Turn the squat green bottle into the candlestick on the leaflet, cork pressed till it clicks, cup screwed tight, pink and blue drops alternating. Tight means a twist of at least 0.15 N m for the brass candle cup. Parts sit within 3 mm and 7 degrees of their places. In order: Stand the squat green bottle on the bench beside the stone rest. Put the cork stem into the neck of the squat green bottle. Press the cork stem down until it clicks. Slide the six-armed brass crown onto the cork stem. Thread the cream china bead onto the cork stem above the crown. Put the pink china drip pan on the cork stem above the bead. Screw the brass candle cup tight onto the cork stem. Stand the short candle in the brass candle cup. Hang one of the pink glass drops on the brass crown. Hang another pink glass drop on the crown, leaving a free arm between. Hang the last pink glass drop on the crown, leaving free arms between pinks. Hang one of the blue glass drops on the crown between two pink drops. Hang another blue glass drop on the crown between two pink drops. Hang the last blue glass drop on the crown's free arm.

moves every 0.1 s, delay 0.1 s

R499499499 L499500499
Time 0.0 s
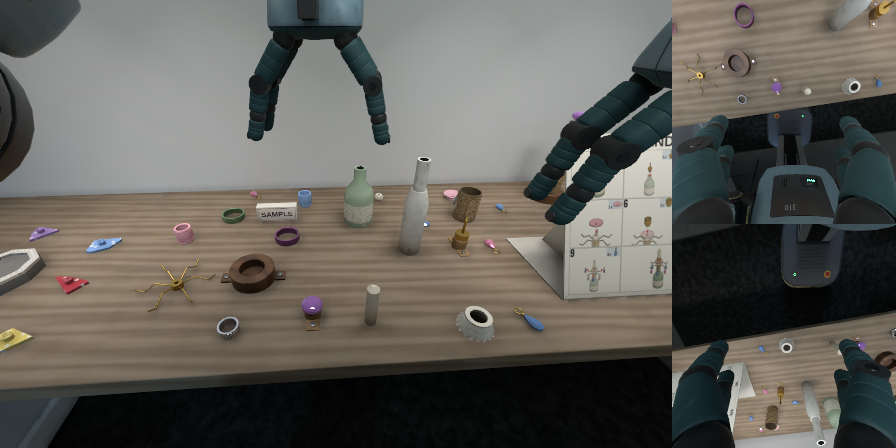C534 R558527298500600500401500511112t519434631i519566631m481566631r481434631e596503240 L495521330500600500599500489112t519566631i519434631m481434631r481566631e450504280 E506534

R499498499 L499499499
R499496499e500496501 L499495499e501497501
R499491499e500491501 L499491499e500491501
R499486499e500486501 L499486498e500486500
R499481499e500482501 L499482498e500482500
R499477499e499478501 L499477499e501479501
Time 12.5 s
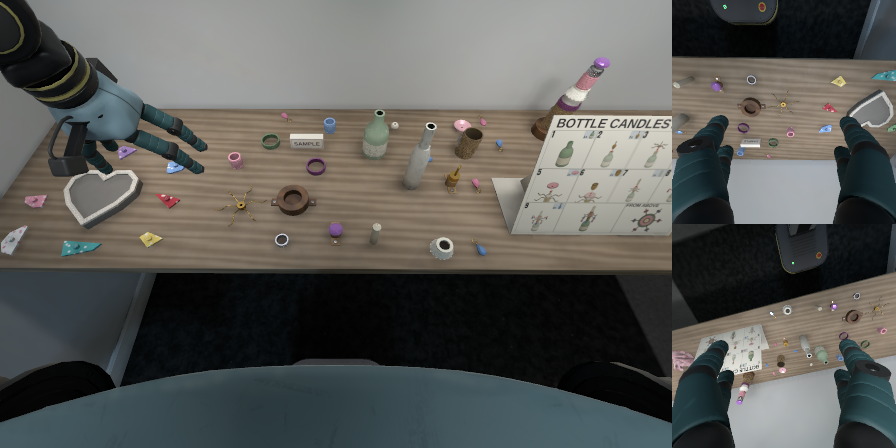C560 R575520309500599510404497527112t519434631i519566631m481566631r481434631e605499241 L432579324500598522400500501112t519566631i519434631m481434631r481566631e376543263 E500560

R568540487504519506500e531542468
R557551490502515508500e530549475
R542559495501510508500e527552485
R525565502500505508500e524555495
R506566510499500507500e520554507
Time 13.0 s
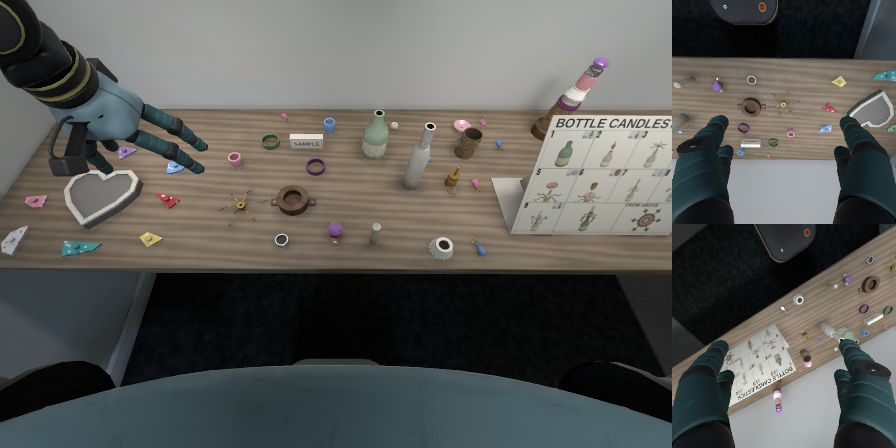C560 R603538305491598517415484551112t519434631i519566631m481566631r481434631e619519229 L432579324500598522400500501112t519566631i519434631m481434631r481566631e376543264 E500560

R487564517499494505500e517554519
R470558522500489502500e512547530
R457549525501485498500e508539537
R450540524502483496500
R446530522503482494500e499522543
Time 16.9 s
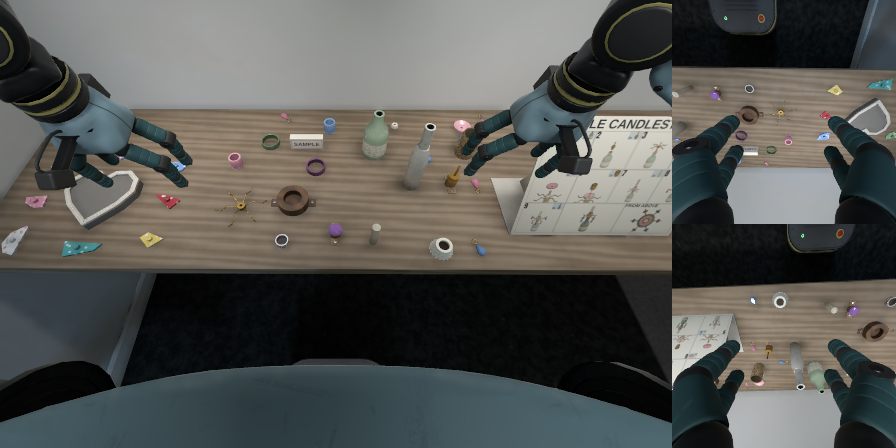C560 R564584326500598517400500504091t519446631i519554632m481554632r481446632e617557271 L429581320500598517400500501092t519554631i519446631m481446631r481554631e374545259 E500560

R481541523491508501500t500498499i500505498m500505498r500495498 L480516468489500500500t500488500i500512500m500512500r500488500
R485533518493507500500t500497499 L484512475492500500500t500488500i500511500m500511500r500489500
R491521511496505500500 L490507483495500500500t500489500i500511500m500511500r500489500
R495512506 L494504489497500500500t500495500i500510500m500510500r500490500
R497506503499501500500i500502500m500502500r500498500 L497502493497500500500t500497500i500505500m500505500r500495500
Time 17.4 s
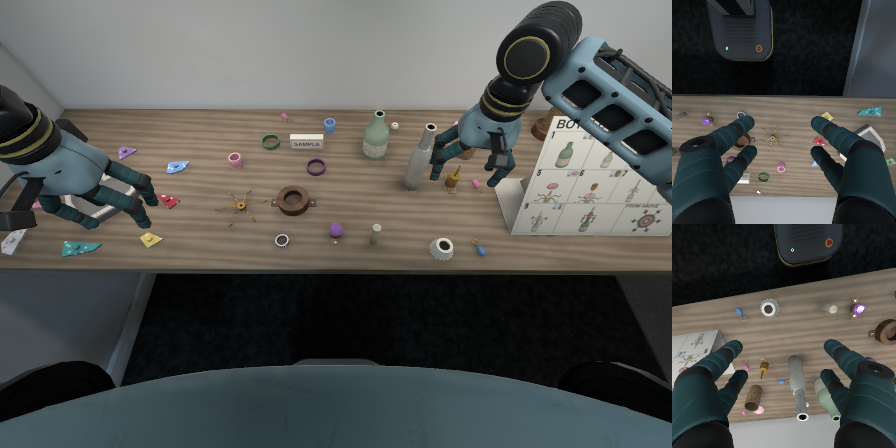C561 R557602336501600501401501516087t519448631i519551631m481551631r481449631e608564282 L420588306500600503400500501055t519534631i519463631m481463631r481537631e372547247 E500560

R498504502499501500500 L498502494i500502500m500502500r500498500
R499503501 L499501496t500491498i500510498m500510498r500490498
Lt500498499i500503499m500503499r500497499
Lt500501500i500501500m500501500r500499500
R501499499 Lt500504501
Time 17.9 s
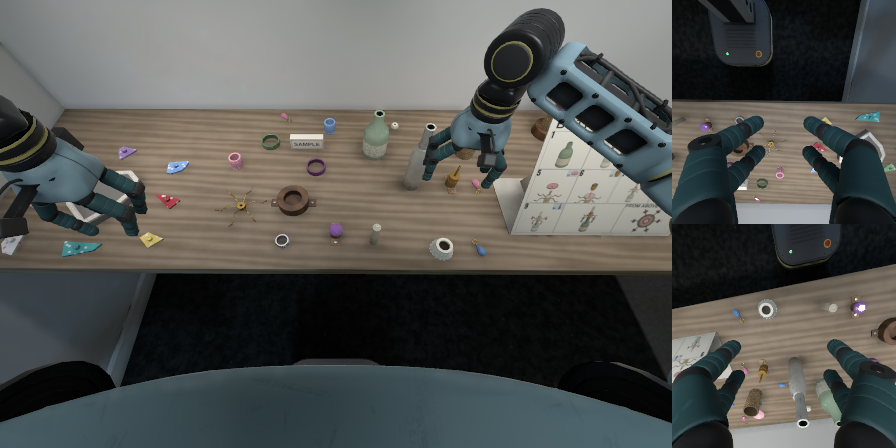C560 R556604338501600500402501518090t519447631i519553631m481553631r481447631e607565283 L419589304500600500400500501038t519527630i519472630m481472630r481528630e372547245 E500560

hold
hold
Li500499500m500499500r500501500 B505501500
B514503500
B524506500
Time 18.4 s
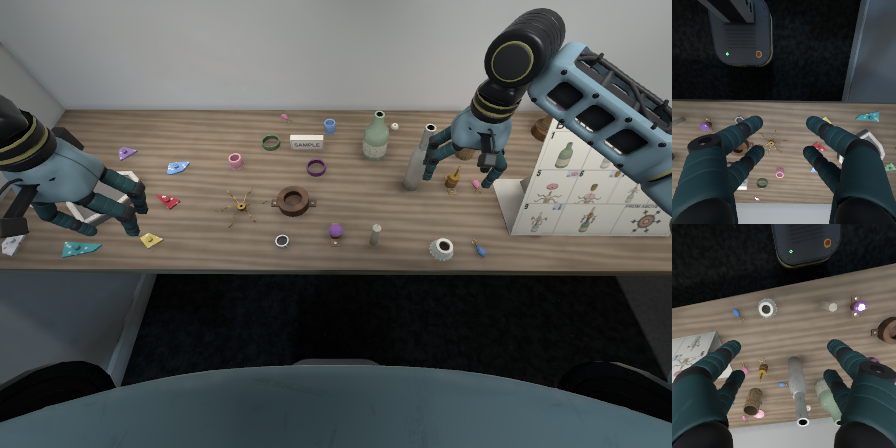C560 R556604338501600500402501518090t519447631i519553631m481553631r481447631e607565284 L419589304500600500400500501044t519531631i519470631m481470631r481530631e371548246 E500560

B533508500
B541510500
B547511500
B551512499
B553513499
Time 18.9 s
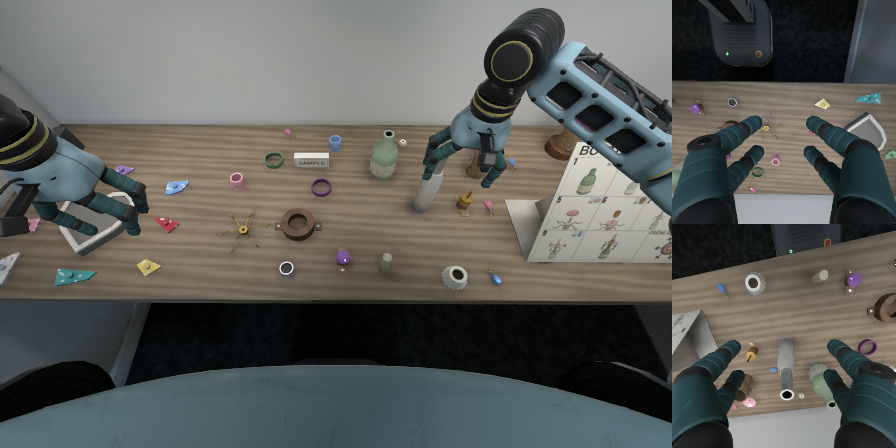C560 R556604338501600500402501518090t519447631i519553631m481553631r481447631e607565281 L419589304500600500400500501045t519531631i519470631m481470631r481530631e372547243 E500560

B553513500
B552513500
B549512500
B544510500
B536509500
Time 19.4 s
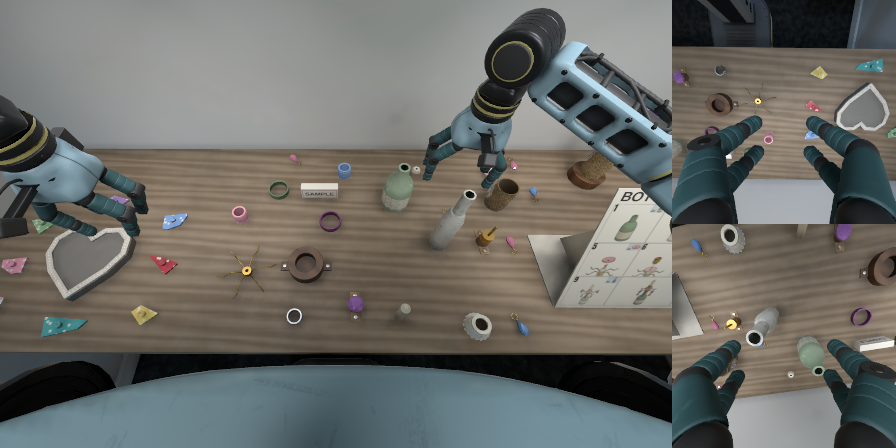C561 R556604338501600500402501518090t519447631i519553631m481553631r481447631e607565283 L419589304500600500400500501045t519531631i519470631m481470631r481530631e372547245 E500560

B528507500
B519505500
B509502500
hold
hold
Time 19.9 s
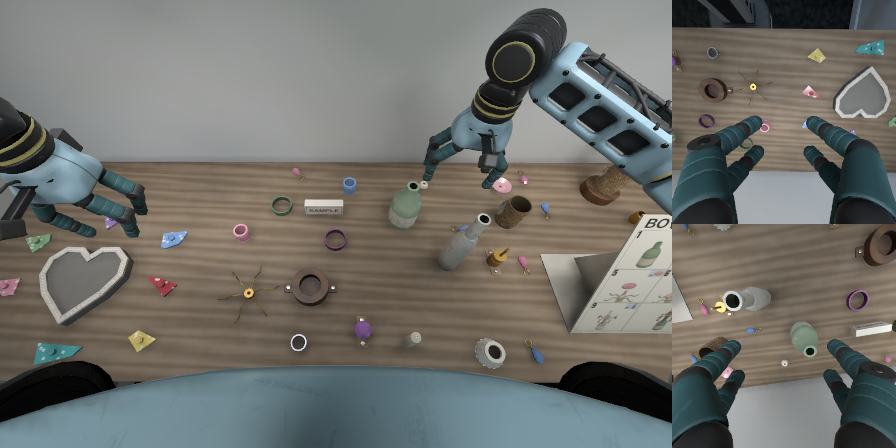C561 R556604337501600500402501518090t519447631i519553631m481553631r481447631e607565282 L419589303500600500400500501045t519531631i519470631m481470631r481530631e372547243 E500560

R499503501 B500500500
R495509507
R490517513
R487524517
R482532521
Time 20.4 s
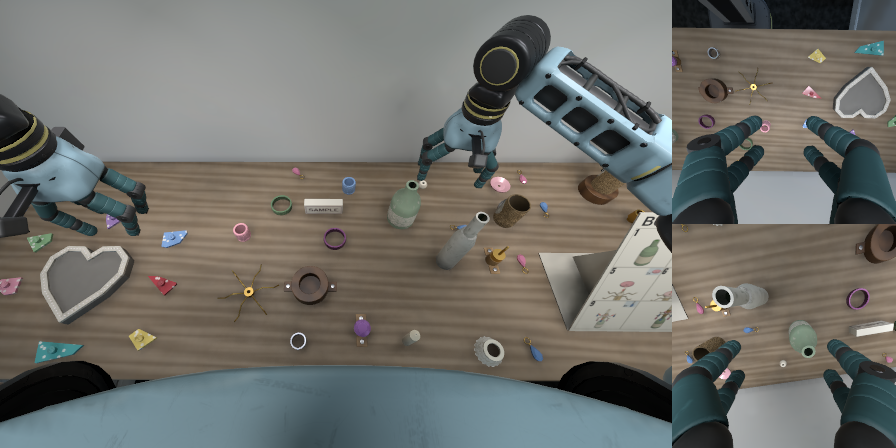C561 R553608341501600500402501518090t519447631i519553631m481553631r481447631e605566285 L419589304500600500400500500045t519531631i519470631m481470631r481530631e372547245 E500560

R479537524
R480540524
R483538520
R490531513
R495522505
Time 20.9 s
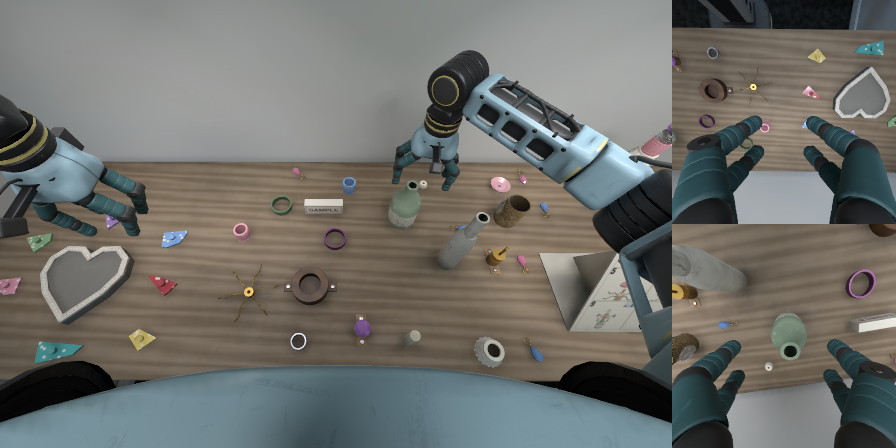C561 R545625351501600499402501518090t519447631i519553631m481553631r481447631e594572291 L419589304500600500400500501045t519531631i519470631m481470631r481530631e372547245 E500560

R499513500
hold
hold
hold
hold
hold
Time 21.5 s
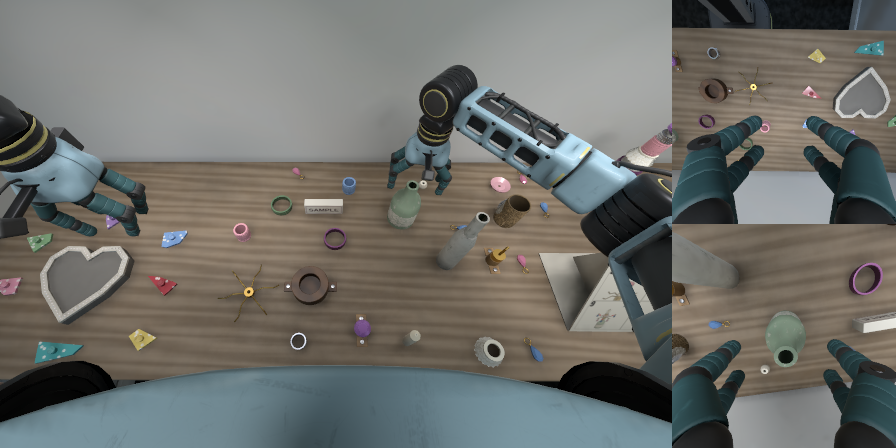C560 R544629352501600500402501518090t519447631i519553631m481553631r481447631e592575292 L419589304500600500400500501045t519531631i519470631m481470631r481530631e372547245 E500560

R501499499
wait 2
R500510500
R500521500500500501500
R500533500
R500540499
R500541499
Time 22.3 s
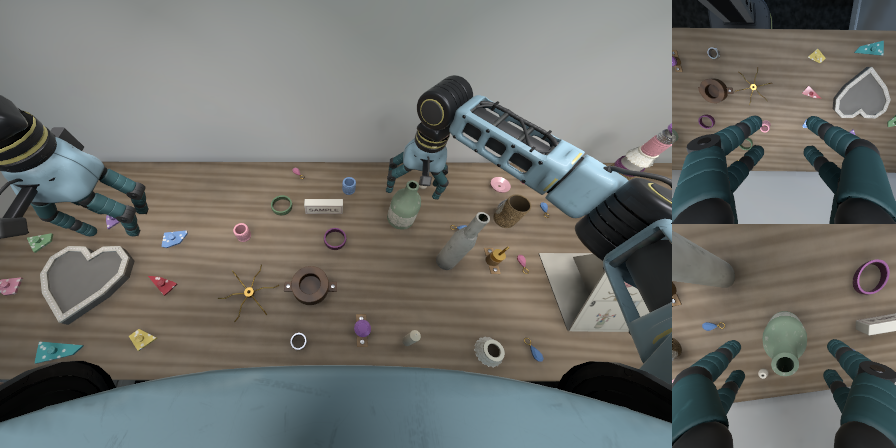C560 R544636352500600500402500518090t519447631i519553631m481553631r481447631e591577291 L419589304500600500400500501045t519531631i519470631m481470631r481530631e372547245 E500560

R500539499
R500531499
R501522499
R501512499
hold
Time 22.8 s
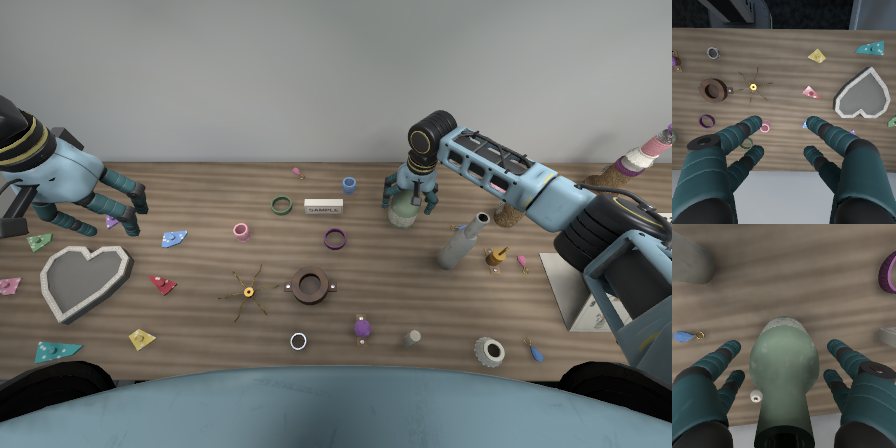C560 R544651352500600500402500518090t519447631i519553631m481553631r481447631e587583290 L419589304500600500400500501045t519531631i519470631m481470631r481530631e372547245 E500560

hold
hold
Rt500512500i500488500m500488500r500511500
Rr500512500
Rt500512500i500489500m500489500r500511500
Rt500512500i500489500m500489500r500511500
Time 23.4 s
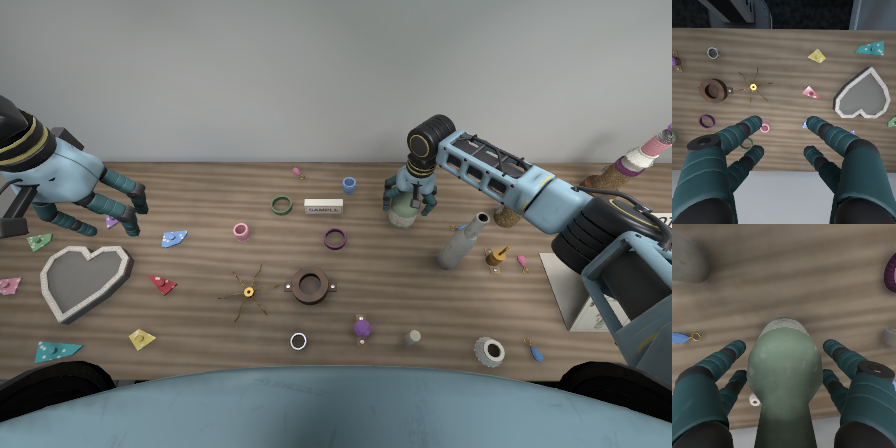C560 R544653352500600500402500518074t519456631i519546631m481546631r481454631e587583290 L419589304500600500400500501045t519531631i519470631m481470631r481530631e372547245 E500560

Rt500505500i500489500m500489500r500511500
Rt500501500i500499500m500499500r500501500
Rt500516497i500475496m500477496r500522496
Rt500532491i500453484m500455484r500544484
Rt500543483i500440469m500442470r500557470
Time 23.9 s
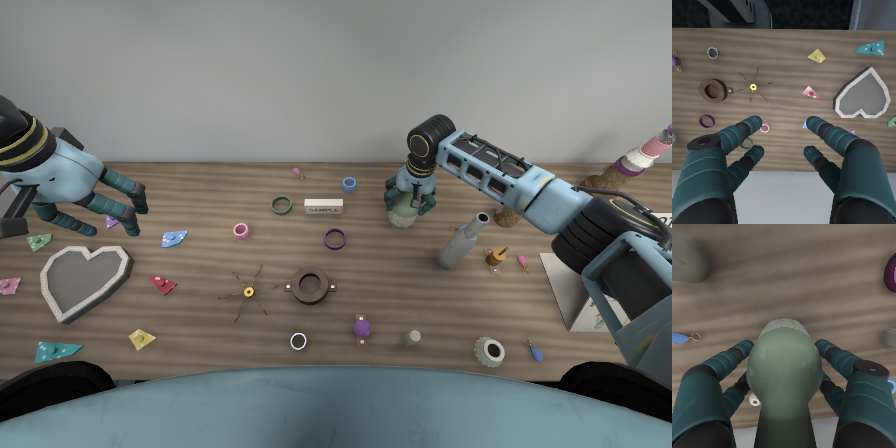C560 R544653352500600500402500518061t519462631i519539631m481538631r481463631e587583290 L419589304500600500400500501045t519531631i519470631m481470631r481530631e372547245 E500560

Rt500541484
Rr500554471
hold
R499497499
R499492499
R500486499
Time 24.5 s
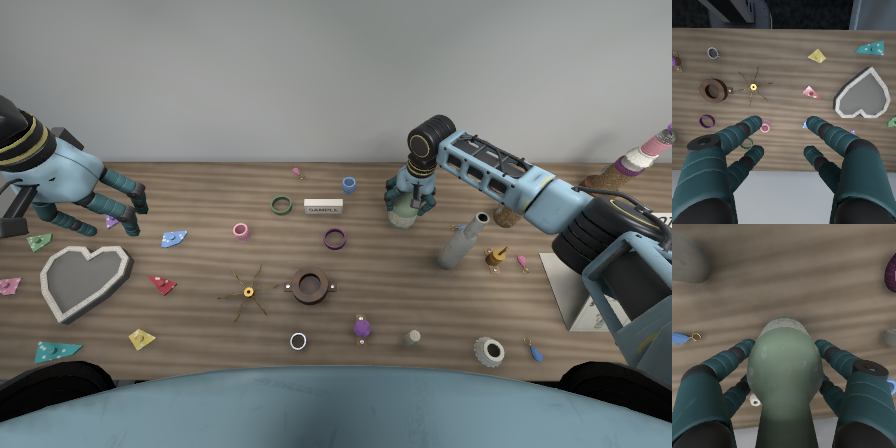C560 R544653352500600500402500518058t520464630i519539631m481537631r481465631e587583290 L419589304500600500400500501045t519531631i519470631m481470631r481530631e371547245 E500560

R501480499
R501480498e505491503
R500481498
R500486499
hold
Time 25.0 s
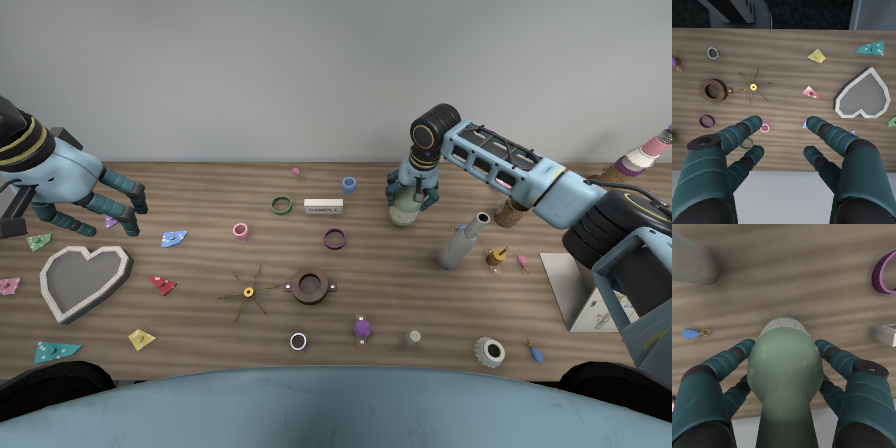C561 R544646352500600500402500518058t520464630i519539631m481537631r481465631e589580290 L419589304500600500400500501045t519531631i519470631m481470631r481530631e371547245 E500560

hold
hold
R501497498
hold
R499496496
R497496491
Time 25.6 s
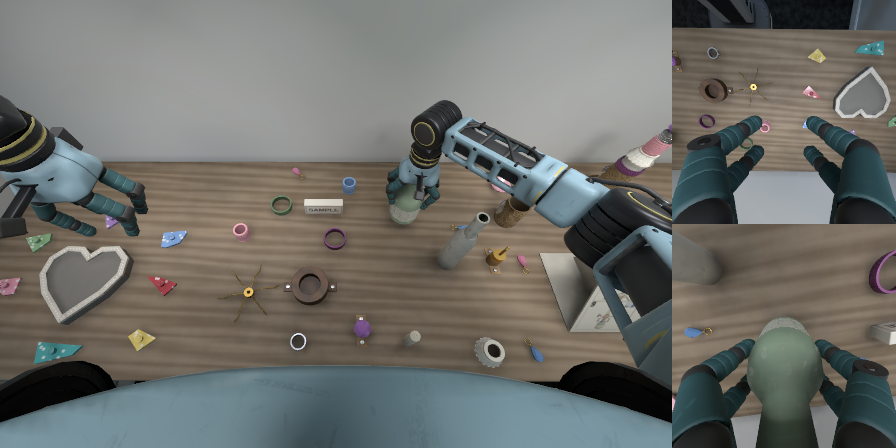C561 R544645352500600500402500518058t520464630i519539631m481537631r481465631e589580290 L419589304500600500400500501045t519531631i519470631m481470631r481530631e371547245 E500560

R492495483
R488494474
R483492464
R478491454
R473490446
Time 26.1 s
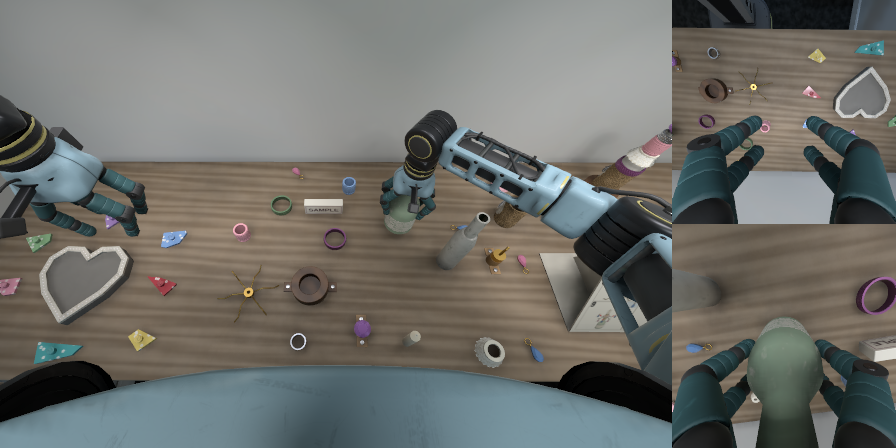C561 R540644344500600500402500518058t520464630i519539631m481537631r481465631e592581288 L419589304500600500400500501045t519531631i519470631m481470631r481530631e371547245 E500560

R470490442t498539485i501441468m501444470r501554471
R469490439i501441468m501444470r501554471
R469490438i501441468m501444470r501554471
R471492442i501441468m501444470r501554471e496508496
R475496449i501441468m501444470r501554471e494508498
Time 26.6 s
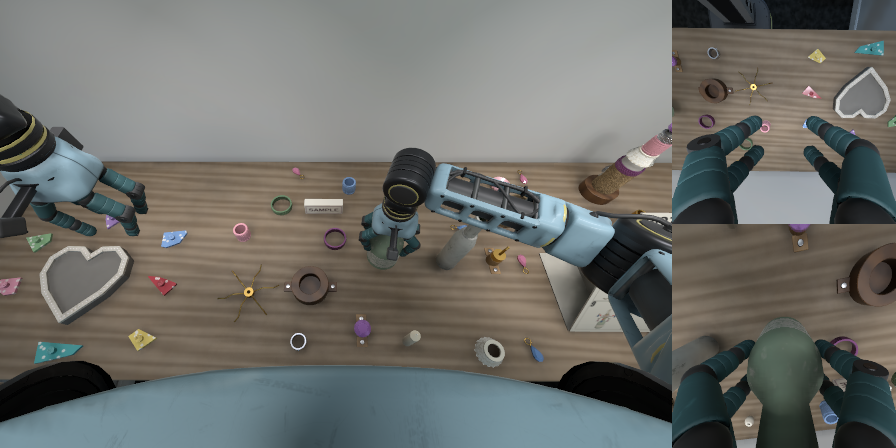C561 R527641319500600501402500518058t519464630i519539631m481537631r481465631e595584283 L419589304500600500400500501045t519531631i519470631m481470631r481530631e372547245 E500560

R482502463i501441468m501444469r501554471
R490509478i501441468m501444469r501554471
R496510491i501441468m501444470r501554471
R499506496i501441468m501444470r502554471
Ri501441468m502444469r502554471
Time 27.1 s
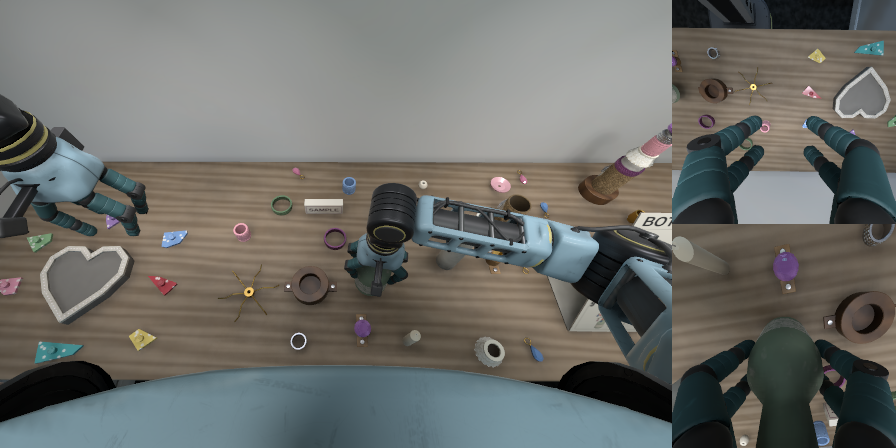C560 R519643305500600500402500518058t519464630i519539631m481537631r481465631e593588282 L419589304500600500400500501045t519531631i519470631m481470631r481530631e372547245 E500560

Ri502441468m502444469r502554471
R501497499i502441468m502444469r502554471
Ri502441468m502444469r502554471
Ri502441468m502444469r502554471
Ri502441468m502444469r502554471
Ri502441468m502444469r502554471
Ri502441468m502444469r502554471
R501502499i502441468m502444469r502554471
R501509499i502441468m502444469r502554471
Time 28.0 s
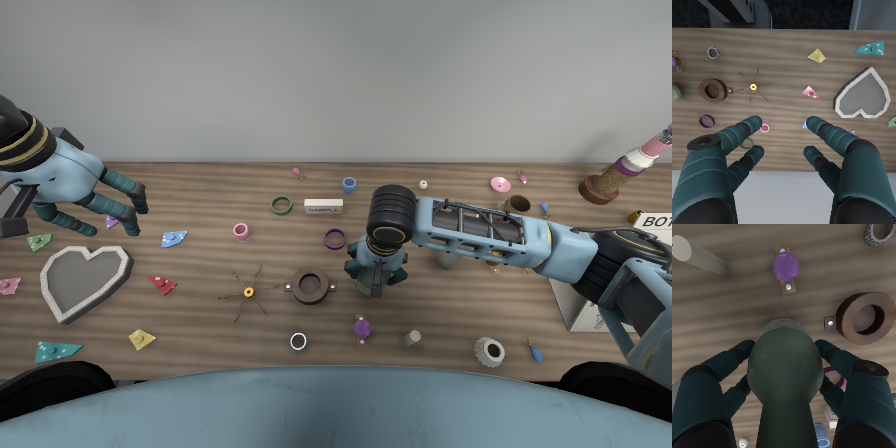C561 R519644304500600500402500518058t519464630i519539631m481537631r481465631e592589282 L419589304500600500400500501045t519531631i519470631m481470631r481530631e372547245 E500560

R501515499i502441468m502444469r502554471
R501517499i502441468m502444469r502554471
R501515499i502441468m502444469r502554471
R501512499i502441468m502444469r502554471
R501507499i502441468m502444469r502554471
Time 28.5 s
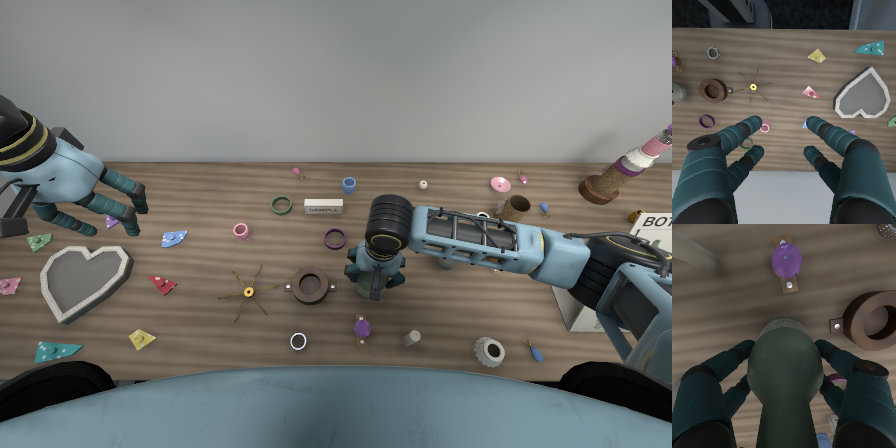C561 R519651305500600500402500518058t519464630i519539631m481537631r481465631e592590281 L419589304500600500400500501045t519531631i519470631m481470631r481530631e372547245 E500560

Ri502441468m502444469r502554471
R500502499t499521495i501466491m501467491r501531491
Rt500501500i500501500m500501500r500501500
Rt500498500i500502500m500502500r500498500
Rt500497500i500505500m500505500r500497500
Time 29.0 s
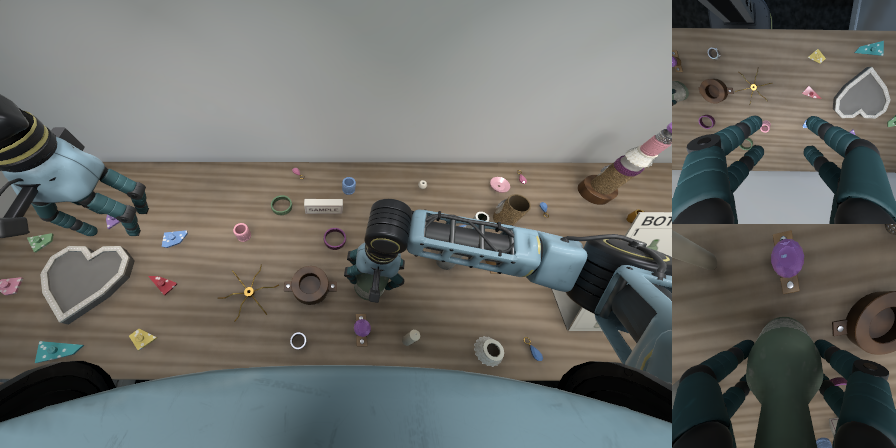C560 R519653305500600500402500518060t519463630i519539631m481537631r481464631e592591281 L419589304500600500400500501045t519531631i519470631m481470631r481530631e371548246 E500560

Rt500492500i500509500m500509500r500491500
Rt499492501i500509500m500509500r500490500
Rt499493501i500504500m500505500r500492500
Rt499498501i500499500r500497500
Ri500498500
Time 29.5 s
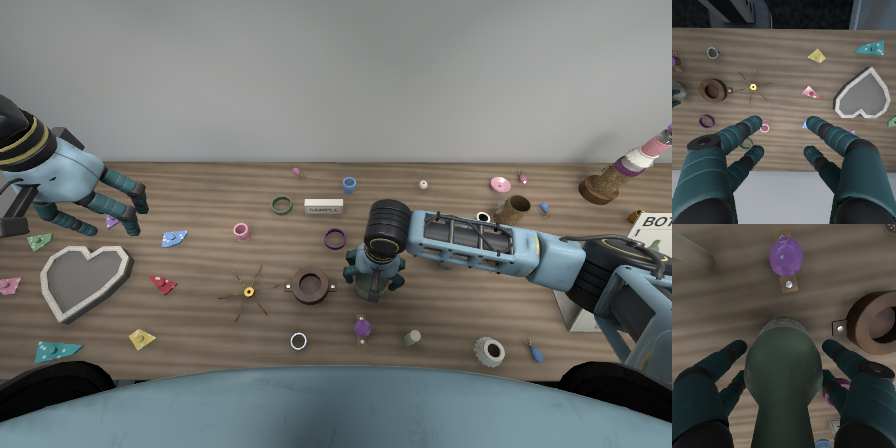C560 R519654305500600500402500518079t519453631i519548631m481546631r481454631e592591280 L419589304500600500400500501045t519531631i519470631m481470631r481530631e372547245 E500560

Rr500501500
Rt500501500
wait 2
R501493499
R501485499
R501472499
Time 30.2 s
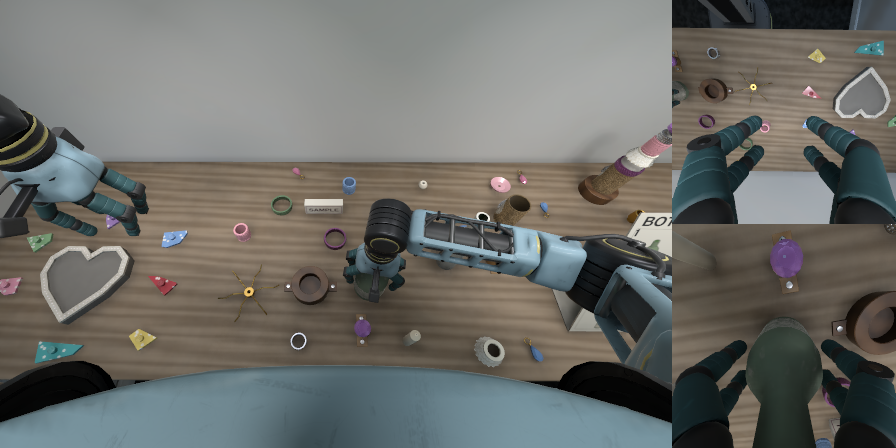C560 R519653305500600500402500518077t519454631i519547631m481546631r481454631e592591280 L419589304500600500400500501045t519531631i519470631m481470631r481530631e372547245 E500560

R501462499
R500453499
R501448500500501500500t500505500i500495500m500494500r500506500
R504443500500505500500t500512500i500489500m500488500r500512500
R509440501500512500500i500489500m500488500r500512500e506474514
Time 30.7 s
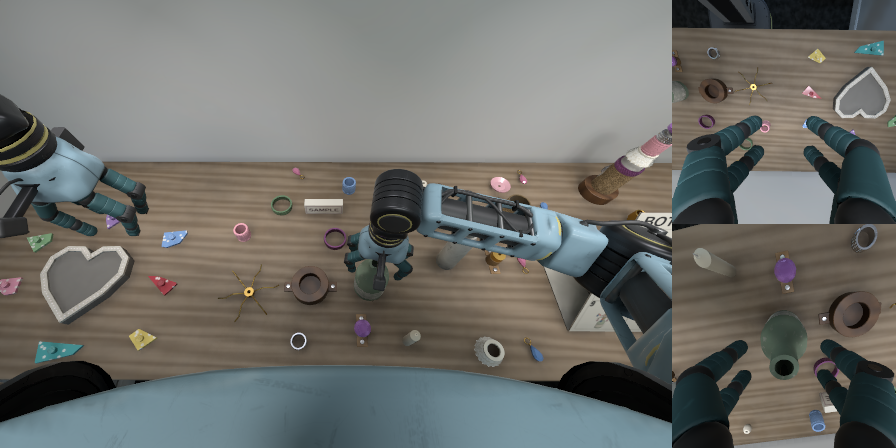C560 R520633305500600501402500519072t519456631i519545631m481544631r481456631e593587283 L419589304500600500400500501045t519531631i519470631m481470631r481530631e372547245 E500560

R517436504500522500500t500511500i500489500m500488500r500512500e514458516
R525436506499531500500t500504500i500494500m500494500r500506500e523446512
R536448508499538500500t500517496i500474494m500474494r500526494e529454498
R546463510499542500500t500504500i500495500m500496500r500503500e534468483
R553480513499544500500t500516496i500477493m500477493r500523493
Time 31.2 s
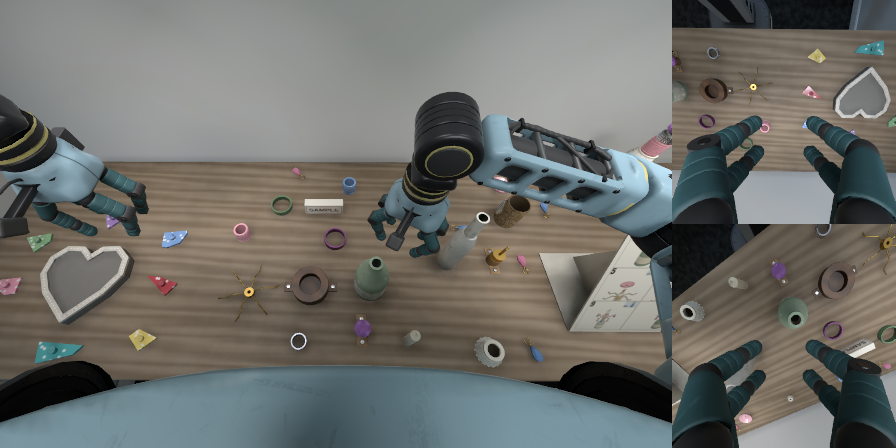C560 R530608307500600501418499557035t519474630i519525630m481524630r481477630e601570288 L419590304500600500400500501045t519531631i519470631m481470631r481530631e372548245 E500560

R557491514499545500500t500495502i500507502m500508502r500492502
R559498514500545499500t500495501
R559500514500545499500i500512503
R559500514500545499500
R558500515500544499500
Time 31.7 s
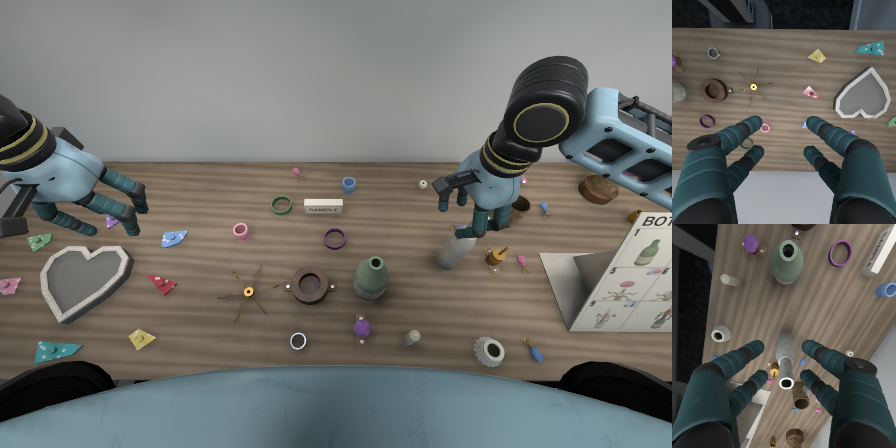C560 R552604313500600500467500594038t519472631i519526631m481526631r481474631e616562272 L419589304500600500400500501045t519531631i519470631m481470631r481530631e371547245 E500560

R558500515500544499500
R558500514500544499500r500499500
R557505514501544499500
R553512513501544499500
R547528511501544499500
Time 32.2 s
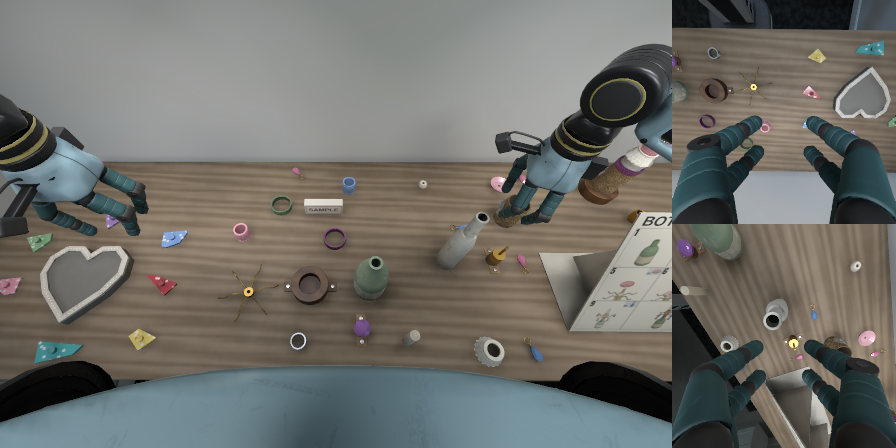C560 R579605320500600499536501593041t519471631i519529631m481528631r481471631e623557259 L419589304500600500400500501045t519531631i519470631m481470631r481530631e371547246 E500560

R540544509500542500500
R529559507500538500500
R520568505501534499500
R512568502501528499500
R508562501501523499500
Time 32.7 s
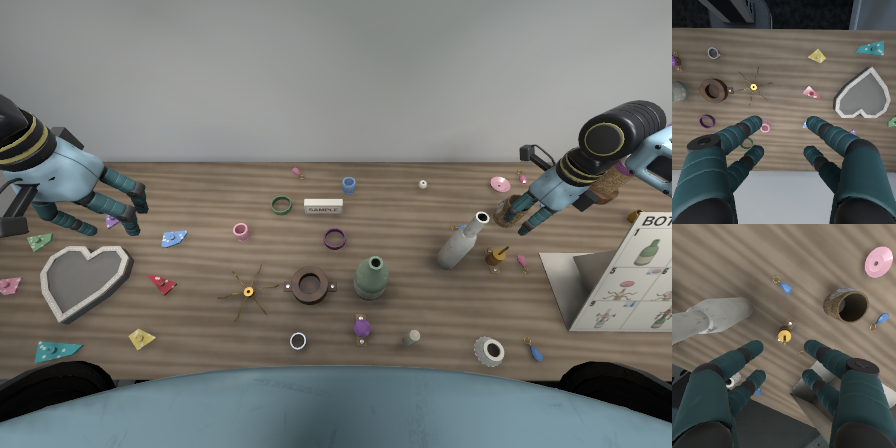C560 R596628325500600499587501549041t519471631i519529631m481528631r481471631e623559255 L419589304500600500400500501045t519531631i519470631m481470631r481530631e371547246 E500560

R504548500501514499500
R501534499501507500500
R499518499
hold
R499501499
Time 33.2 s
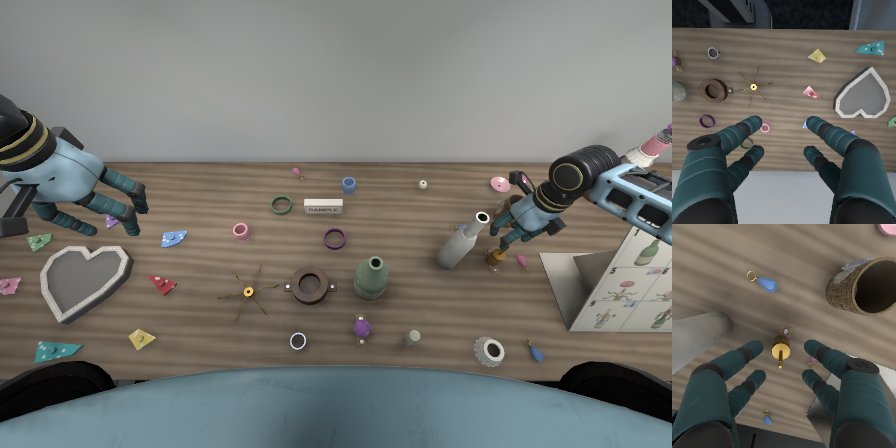C560 R598645325500600499594500533041t519471631i519529631m481528631r481471631e622565257 L419589304500600500400500501045t519531631i519470631m481470631r481530631e371547245 E500560

R499500499
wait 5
R499499500
hold
hold
hold
R499507498
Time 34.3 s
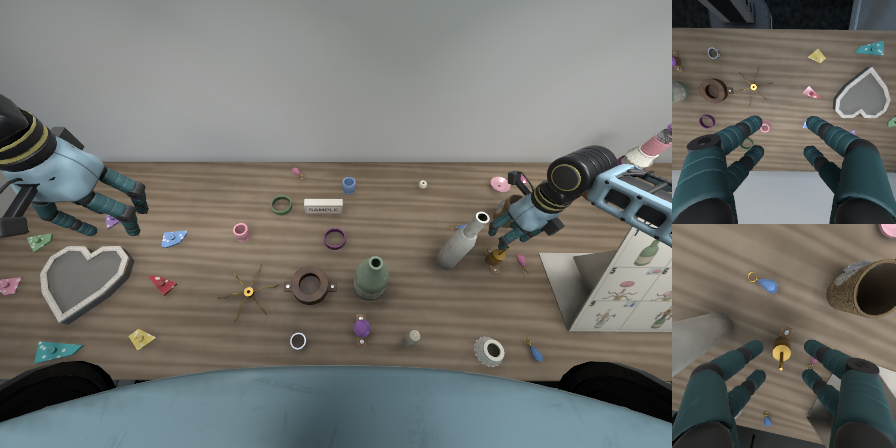C560 R598645326500600500594500534041t519471631i519529631m481528631r481471631e622565257 L419589304500600500400500501045t519531631i519470631m481470631r481530631e371547246 E500560

R498514497
R497524497
R498529497
R498530498
R499527498
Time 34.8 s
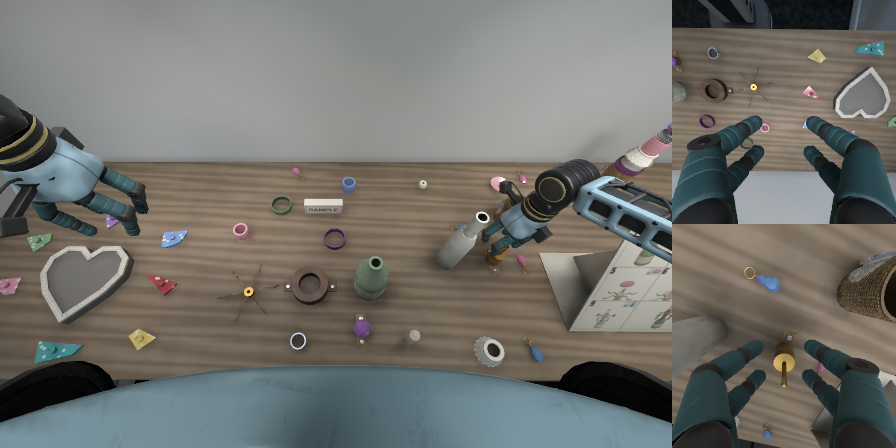C560 R597653325500600500594500534041t519471631i519529631m481528631r481471631e620568259 L419589304500600500400500501045t519531631i519470631m481470631r481530631e371547246 E500560

R499521498
R500514498501500499500e497503504
R500508498
R500503499
hold
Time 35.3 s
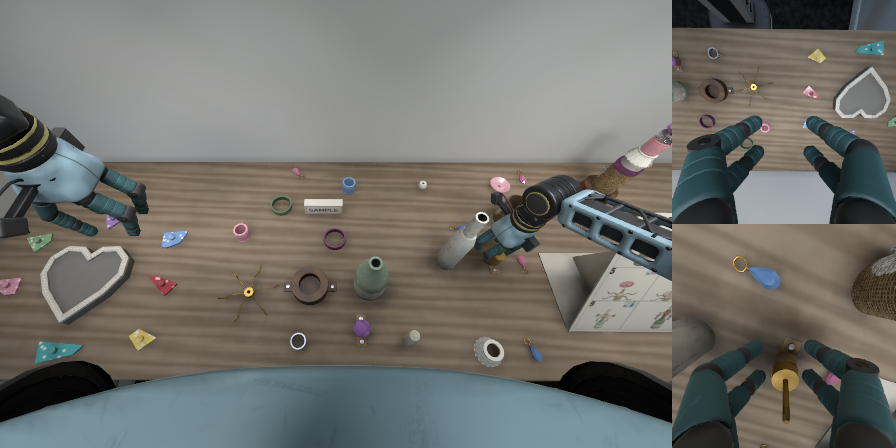C560 R597662325501600500594499534041t519471631i519529631m481528631r481471631e619572260 L419589304500600500400500501045t519531631i519470631m481470631r481530631e371548245 E500560

hold
Rt500505500i500495500m500495500r500505500
hold
Rt500505500i500495500m500495500r500505500
Rt500505500i500495500m500495500r500505500
Rt500504499i500494498m500494498r500506498
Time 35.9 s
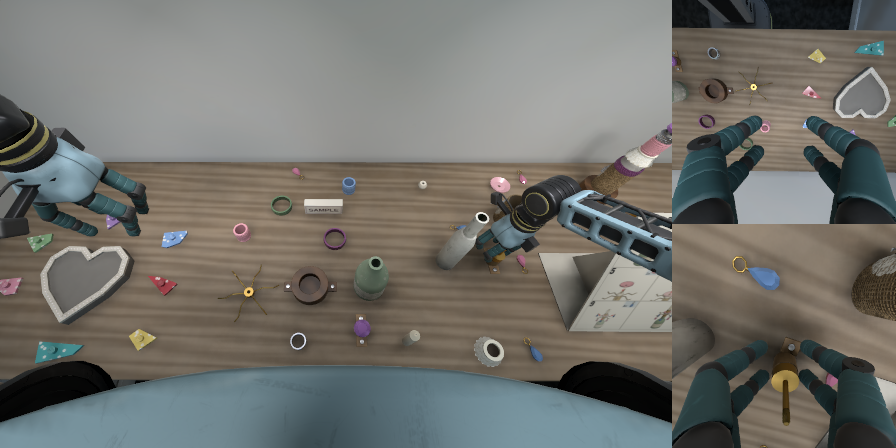C560 R597663325501600500594499534032t519476631i519524631m481524631r481476631e618572260 L419589304500600500400500501045t519531631i519470631m481470631r481530631e371548245 E500560

Rt500516494i500475490m500475490r500525490
Rt500527487i500460477m500459476r500540477
Rt500526486i500462475m500457473r500542474
R500498499t500489505i500516507m500500501r500499501
R500493499t500487506i500519508
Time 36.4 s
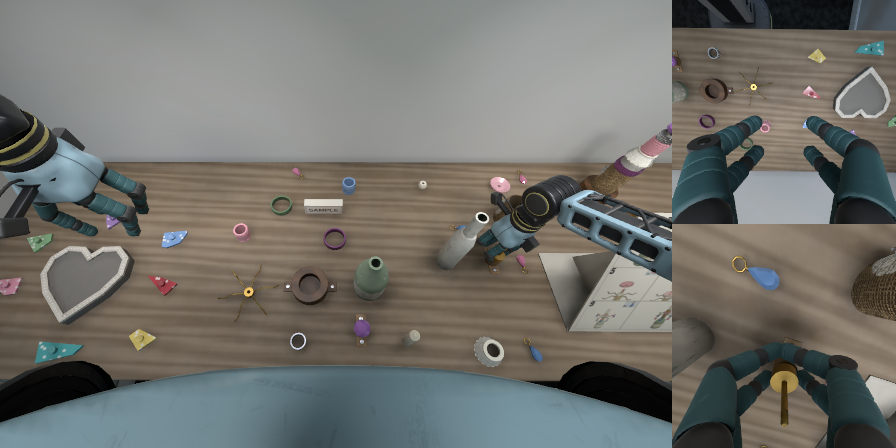C560 R597663325501600500594499534000t519492625i519502623m481520630r481481630e618572260 L419589304500600500400500501045t519531631i519470631m481470631r481530631e371547245 E500560

R500488499r500499501
R500484499r500501501
R499482499
R500479499
R500477500m500498500r500503500
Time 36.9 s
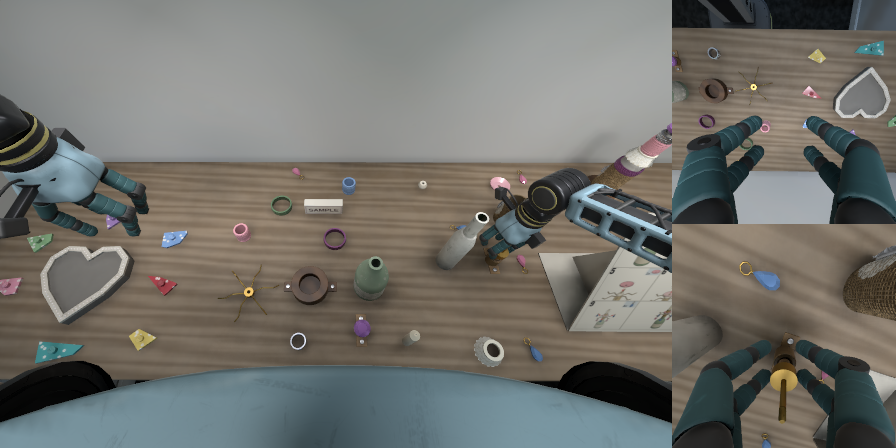C560 R597657325501600500594499534024t519479631i519520631m481522631r481478632e620570259 L419589304500600500400500501045t519531631i519470631m481470631r481530631e371548245 E500560

R500480500m500497500
R500486499r500503499
R499492499m500497499r500503499
Rm500497499
Rm500496499r500504499
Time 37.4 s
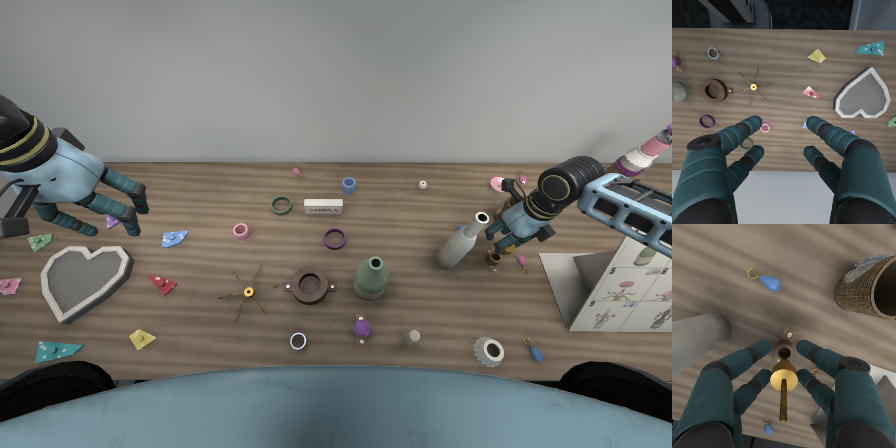C560 R597650325501600500594499534025t519479631i519520631m481522632r481478632e621567258 L419589304500600500400500501045t519531631i519470631m481470631r481530631e371548245 E500560

Rm500496499
Rr500504499
R500499499m500496498r500504498
R500494499500499500500
R499487499500498500500m500495498r500505498
R497475498500496500500r500505498
R495464498500495500500
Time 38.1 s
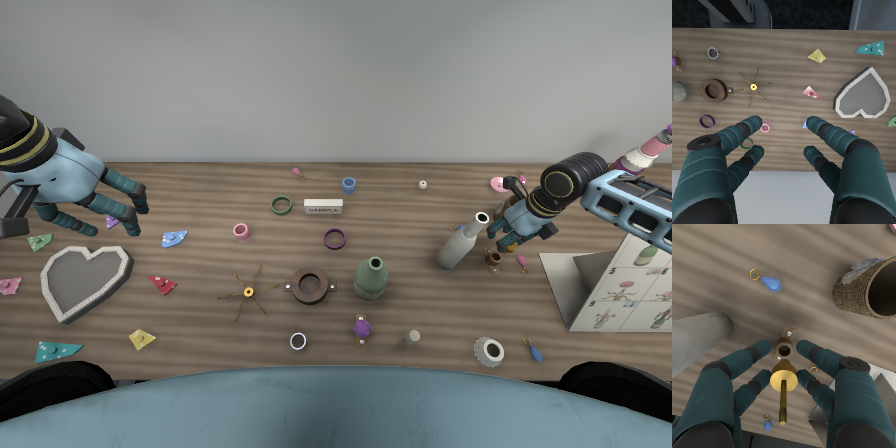C560 R596647325501600500594499535025t519479631i519520631m481521631r481479631e621566257 L419589304500600500400500501045t519531631i519470631m481470631r481530631e371547245 E500560

R493451498500493500500
R492440497500491500500
R491433497499490501500m500494499r500505499
R489430496499489501500
R481432495499487500500r500506499
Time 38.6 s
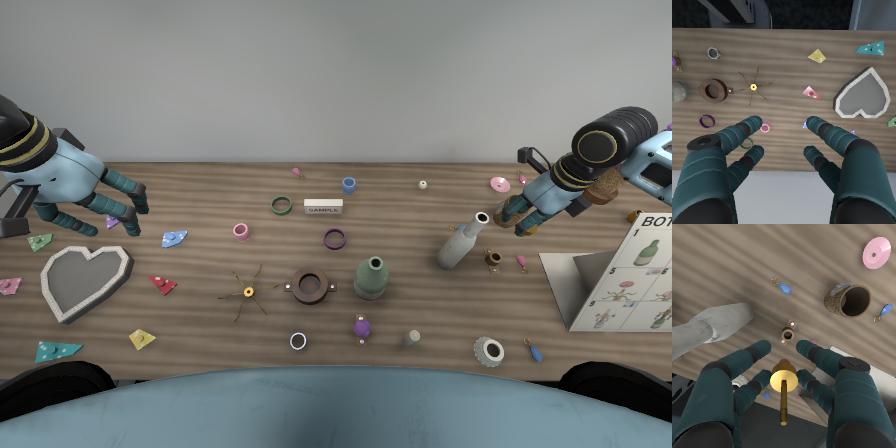C560 R593623324500600501589499546025t519479631i519520631m481521631r481479631e624559254 L419590304500600500400500501045t519531631i519470631m481470631r481530631e371548246 E500560

R471437492499485500500
R457448489499482500500
R446461486499480501500
R437476484499480501500e488507532
R432488483499480501500r500507498
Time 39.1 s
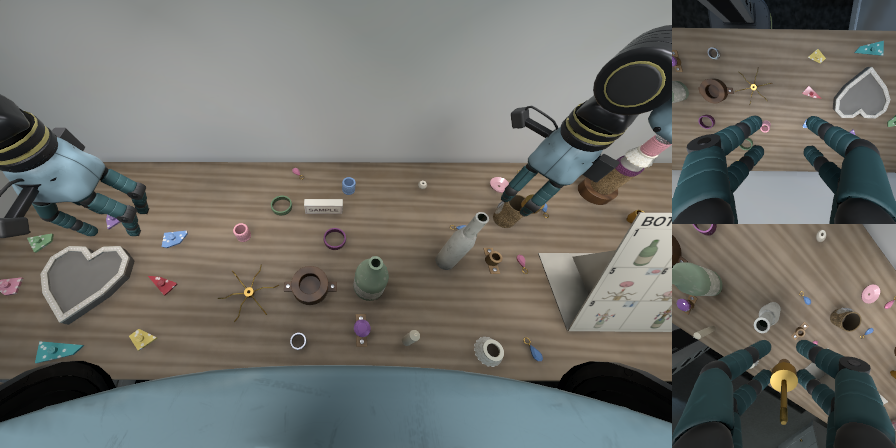C560 R576599320500600500574500568025t519479631i519521631m481521631r481479631e623557259 L419589304500600500400500501045t519531631i519470631m481470631r481530631e371547246 E500560

R430495483499480500500m500493498
R429498482499480501500
R428499482500480501500e467506547
R428500482500480501500e464496547
R429502482500480501500r500507498e459491546
